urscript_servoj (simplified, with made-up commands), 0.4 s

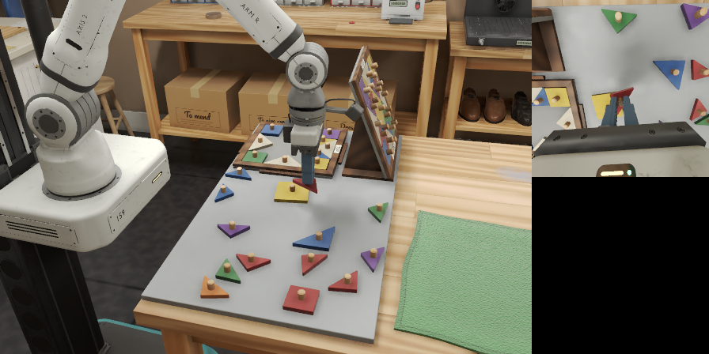R joints -10 26 112 0 42 4, 541 80 982, 0 0 -100, 10 -99 0, 11. Torso joints 538. Base. Camera 752 -755 1504, -29 80 -52, 95 31 -5
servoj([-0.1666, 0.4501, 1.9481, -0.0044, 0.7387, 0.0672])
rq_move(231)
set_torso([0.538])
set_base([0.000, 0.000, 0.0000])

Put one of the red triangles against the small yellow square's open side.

servoj([-0.3982, 0.4386, 1.9744, 0.0037, 0.7280, 0.4801])
rq_move(255)
set_base([0.000, 0.000, -0.0003])
